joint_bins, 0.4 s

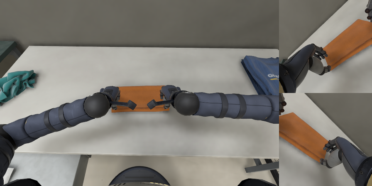R joints 62 46 -90 130 20 -81 84, 454 -116 885, 10 1 -99, 99 10 10, 34, tips 15 22 124, 21 71 125, 4 71 125, -12 72 122, -27 74 110. L joints 38 39 -65 130 11 -91 69, 448 108 886, 11 1 -99, -99 5 -11, 35, tips 15 -22 124, 21 -72 125, 4 -72 125, -13 -72 122, -28 -74 109. Torso joints 707. Base. Head 0 54. Camera 123 0 1409, 59 0 -81, 0 -100 0

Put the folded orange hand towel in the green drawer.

120 125 125 118 120 136 129 138 128 127 128 128 130 128 128 130 128 128 130 128 128 130 128 123 127 125 117 124 138 128 137 128 129 128 128 127 128 128 126 128 128 126 128 128 127 128 128 128 128 128 128 128
